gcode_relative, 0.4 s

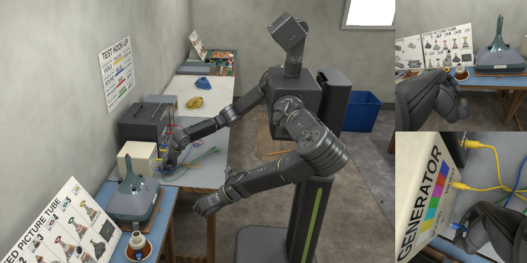R 616 8 36, 53 70 -48, 0 -57 -82, 2, tips 15 28 90, 16 48 91, 6 37 53, -9 35 47, -18 35 42. L 353 371 163, 23 -40 -88, -87 -50 0, 8, tips 15 -25 91, 15 -54 92, 5 -36 62, -9 -34 55, -18 -32 50. Base. Camera 257 1160 911, 13 -87 -48, -99 -14 -1

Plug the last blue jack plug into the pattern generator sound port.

T1 G91 G1 X7.1 Y-1.0 Z1.6 A-0.1 B0.1 C-0.4 S0.0
